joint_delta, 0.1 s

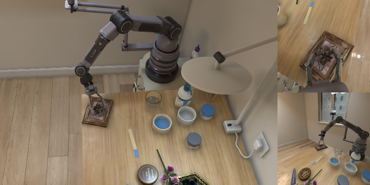R joints 61 57 81 -129 -56 -127, 364 -398 41, 55 32 -77, 51 -86 1, 53. Camera 1204 -399 1232, -60 14 -79, 12 99 8

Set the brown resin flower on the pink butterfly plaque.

R499513501507509488491
